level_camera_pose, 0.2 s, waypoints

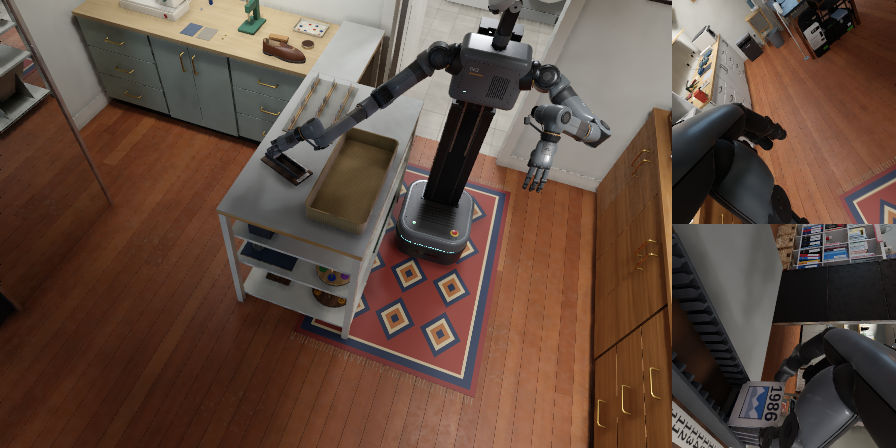R -184 1499 1560, -52 71 48, -72 -7 -69, 30, tips 16 14 123, 26 76 125, 6 44 70, -13 40 63. L 765 1203 1168, 0 100 0, 29 0 96, 96, tips 17 13 122, 29 -106 123, 6 -107 125, -18 -107 121. Base. Camera 1583, 4 79 61, 100 -6 0
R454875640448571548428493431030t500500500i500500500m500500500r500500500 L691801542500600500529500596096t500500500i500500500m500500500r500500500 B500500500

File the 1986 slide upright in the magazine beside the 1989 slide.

R455877641445571544429488431015t500503500i500497500r500500501
